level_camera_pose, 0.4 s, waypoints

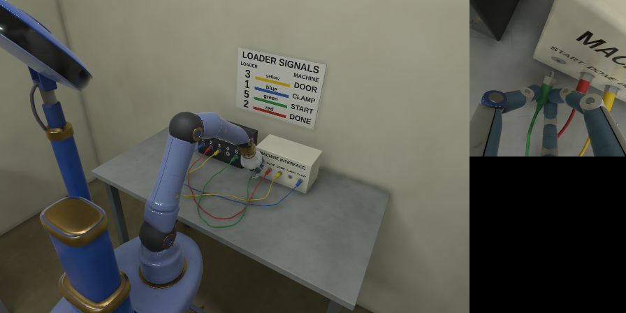R 120 811 1104, 27 88 38, 81 0 -58, 8, tips 0 -18 146, 7 6 144, -5 7 143. Base. Camera 874, 2 55 83, 100 -3 0
R530703526527588538581500442008t500500500i500500500m500500500 B500500500

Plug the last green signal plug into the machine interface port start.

R532702529527590535579500439000t500524486i493483491m506485492
